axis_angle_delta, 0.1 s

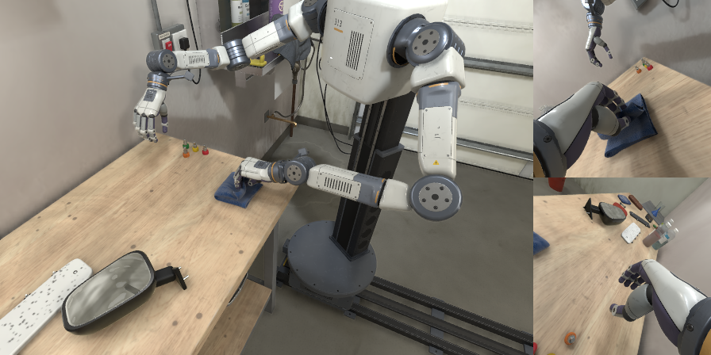R 658 -224 151, 4 3 -100, 71 70 5, 46, tips 15 16 124, 21 77 125, 4 77 125, -13 78 122, -28 80 109. L 467 2 43, 28 -39 -88, -51 72 -48, 4, tips 16 -37 123, 21 -61 124, 4 -51 127, -12 -49 122, -28 -51 109. Base. Camera 756 673 671, -37 -67 -64, -88 48 0

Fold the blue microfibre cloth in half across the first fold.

right gripper: 4.7; thumb: 0.0 0.0 0.0; index: 0.0 0.0 0.0; middle: 0.0 0.0 0.0; ring: 0.0 0.0 0.0; little: 0.0 0.0 0.0
left position: -0.1 0.0 0.0; gripper: 0.0; thumb: 0.0 -0.7 -0.2; index: 0.0 0.0 0.0; middle: 0.1 0.7 -0.4; ring: 0.0 0.0 0.0; little: 0.0 -0.1 0.0
base: 0.0 0.0 0.0
